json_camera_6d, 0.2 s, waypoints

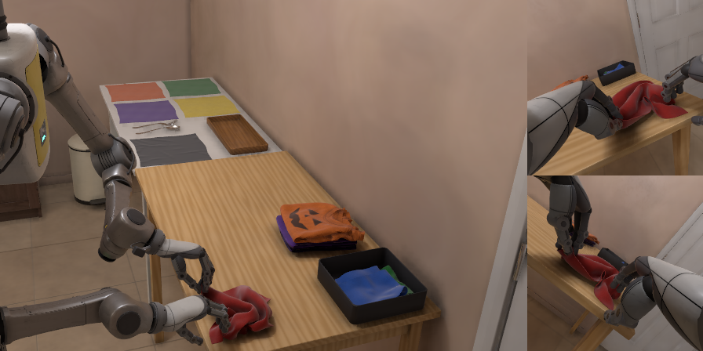R -126 355 1393, 41 68 60, 78 -60 15, 44, tips 14 21 134, 25 81 136, 7 81 135, -11 81 131. L -157 278 1505, 30 93 21, -92 34 -18, 0, tips 18 -48 132, 24 -61 135, 6 -60 134, -11 -55 131. Base. Camera 1747, 4 -90 -44
{"right": {"position": [-0.126, 0.355, 1.393], "rotation": [-0.465, -0.407, 0.786, 0.782, -0.605, 0.150], "gripper": 0.044, "thumb": [0.014, 0.021, 0.134], "index": [0.025, 0.081, 0.136], "middle": [0.007, 0.081, 0.135], "ring": [-0.011, 0.081, 0.131]}, "left": {"position": [-0.157, 0.278, 1.505], "rotation": [0.241, 0.142, -0.960, -0.922, 0.344, -0.180], "gripper": 0.000, "thumb": [0.018, -0.048, 0.132], "index": [0.024, -0.061, 0.135], "middle": [0.006, -0.060, 0.134], "ring": [-0.011, -0.055, 0.131]}, "base": [0.000, 0.000, 0.000]}

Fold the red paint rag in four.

{"right": {"position": [-0.127, 0.362, 1.396], "rotation": [-0.465, -0.407, 0.786, 0.782, -0.605, 0.150], "gripper": 0.044, "thumb": [0.014, 0.021, 0.134], "index": [0.025, 0.081, 0.136], "middle": [0.007, 0.081, 0.135], "ring": [-0.011, 0.081, 0.131]}, "left": {"position": [-0.157, 0.278, 1.505], "rotation": [0.243, 0.141, -0.960, -0.921, 0.345, -0.182], "gripper": 0.000, "thumb": [0.019, -0.061, 0.127], "index": [0.023, -0.049, 0.131], "middle": [0.006, -0.056, 0.133], "ring": [-0.011, -0.055, 0.131]}, "base": [0.000, 0.000, 0.000]}
